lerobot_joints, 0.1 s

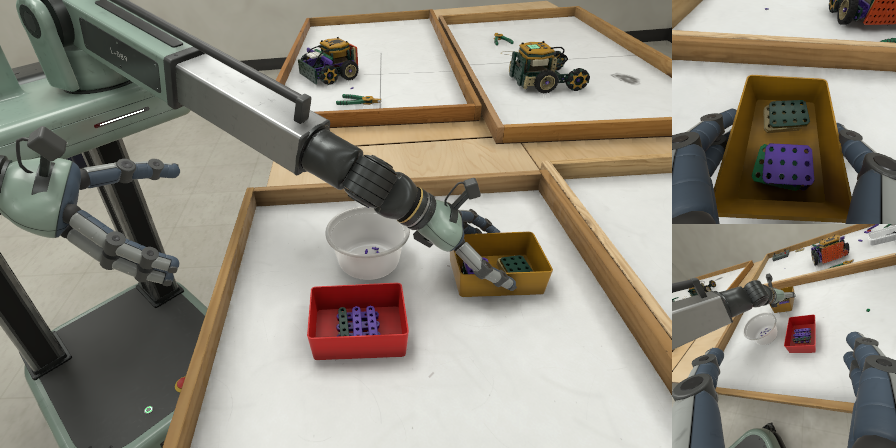R joints 0 88 34 60 -67 28, 597 20 248, 38 79 -48, 80 -54 -26, 126, tips 0 -75 146, 12 74 147, -12 74 147. L joints 11 73 230 -48 -36 155, 795 424 39, 56 56 -62, 71 -71 0, 94, tips 0 57 146, 12 -54 147, -12 -53 147. Torso joints 602. Camera 1048 -123 524, -61 54 -58, 70 71 -8
{"right_j1.pos": 0.3, "right_j2.pos": 87.7, "right_j3.pos": 33.5, "right_j4.pos": 59.6, "right_j5.pos": -66.6, "right_j6.pos": 27.7, "right_grip.pos": 100, "right_thumb_x.pos": 0.0, "right_thumb_y.pos": -74.9, "right_thumb_z.pos": 145.6, "right_index_x.pos": 11.5, "right_index_y.pos": 73.6, "right_index_z.pos": 146.7, "right_middle_x.pos": -11.5, "right_middle_y.pos": 73.6, "right_middle_z.pos": 146.7, "left_j1.pos": 10.9, "left_j2.pos": 72.7, "left_j3.pos": 230.0, "left_j4.pos": -48.3, "left_j5.pos": -36.3, "left_j6.pos": 154.6, "left_grip.pos": 75, "left_thumb_x.pos": 0.0, "left_thumb_y.pos": 57.2, "left_thumb_z.pos": 145.8, "left_index_x.pos": 11.5, "left_index_y.pos": -54.5, "left_index_z.pos": 146.8, "left_middle_x.pos": -11.5, "left_middle_y.pos": -53.4, "left_middle_z.pos": 146.7, "t1.pos": 601.7}

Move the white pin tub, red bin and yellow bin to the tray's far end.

{"right_j1.pos": 0.3, "right_j2.pos": 87.7, "right_j3.pos": 33.5, "right_j4.pos": 59.6, "right_j5.pos": -66.6, "right_j6.pos": 27.7, "right_grip.pos": 100, "right_thumb_x.pos": 0.0, "right_thumb_y.pos": -74.9, "right_thumb_z.pos": 145.6, "right_index_x.pos": 11.5, "right_index_y.pos": 73.6, "right_index_z.pos": 146.8, "right_middle_x.pos": -11.5, "right_middle_y.pos": 73.6, "right_middle_z.pos": 146.8, "left_j1.pos": 10.9, "left_j2.pos": 74.0, "left_j3.pos": 225.5, "left_j4.pos": -46.9, "left_j5.pos": -37.1, "left_j6.pos": 153.0, "left_grip.pos": 63, "left_thumb_x.pos": 0.0, "left_thumb_y.pos": 47.9, "left_thumb_z.pos": 146.7, "left_index_x.pos": 11.5, "left_index_y.pos": -45.8, "left_index_z.pos": 147.6, "left_middle_x.pos": -11.5, "left_middle_y.pos": -45.0, "left_middle_z.pos": 147.3, "t1.pos": 601.7}
